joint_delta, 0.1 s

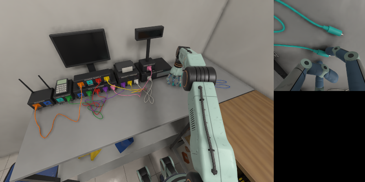R joints 30 55 41 7 81 -167, 554 -317 15, -8 8 -99, -71 70 11, 36, tips 0 28 102, 21 12 146, -21 12 147. Torso joints 153. Base. Head -21 47. Camera 57 182 603, 64 -24 -73, -35 -94 0

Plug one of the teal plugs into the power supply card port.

R505512477500512497499t500500500i500500500m500500500
